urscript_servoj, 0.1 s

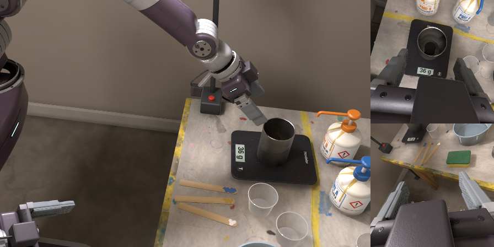R joints 30 -2 46 132 -73 -59 19, 369 -157 210, 66 56 -50, 53 -82 -21, 94. L joints 4 36 24 70 1 11 -1, 679 236 199, 63 5 -78, 8 -100 0, 86. Torso joints 738. Camera 598 -463 839, -9 69 -72, 99 15 2
servoj([0.5300, -0.0293, 0.8036, 2.2955, -1.2743, -1.0288, 0.3262]) # right
rq_move(0) # right
servoj([0.0772, 0.6290, 0.4170, 1.2149, 0.0138, 0.1981, -0.0122]) # left
rq_move(20) # left
set_torso([0.738])

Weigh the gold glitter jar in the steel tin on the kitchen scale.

servoj([0.5269, -0.0283, 0.8029, 2.2937, -1.2713, -1.0270, 0.3278]) # right
servoj([0.0786, 0.4608, 0.5417, 1.3442, 0.0906, 0.0269, -0.0887]) # left
rq_move(0) # left
